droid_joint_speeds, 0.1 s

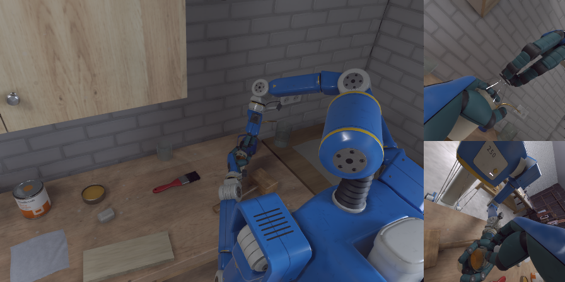R joints 121 43 -120 79 -8 70 61, 548 -21 253, 17 14 -98, -78 62 -5, 10, tips 15 36 122, 21 49 120, 4 72 126. L joints 9 7 -21 110 39 -22 57, 573 -48 183, 26 -96 1, -95 -26 -16, 5, tips 25 -36 121, 25 -70 125, 5 -43 106. Torso joints 650. Base. Camera -274 547 995, 72 -36 -59, -43 -90 3

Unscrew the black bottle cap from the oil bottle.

[0.00, 0.00, 0.00, 0.00, 0.00, 0.00, 0.00, 0.69, -0.004, -0.107, 0.010, 0.001, 0.112, 0.019, 0.003, 0.061, 0.001, 0.00, 0.00, 0.00, 0.00, 0.00, 0.00, 0.00, 1.00, 0.000, 0.000, 0.000, 0.000, 0.000, 0.000, 0.000, 0.000, 0.000, 0.000, 0.000, 0.000, 0.00]
